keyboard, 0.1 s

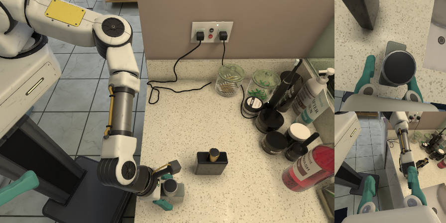R -235 281 83, 26 57 78, 94 -34 -7, 72. L -11 564 142, 53 85 -1, -2 0 -100, 63. Camera 1529, -2 81 59, 100 2 0

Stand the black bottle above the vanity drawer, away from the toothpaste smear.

L> r8
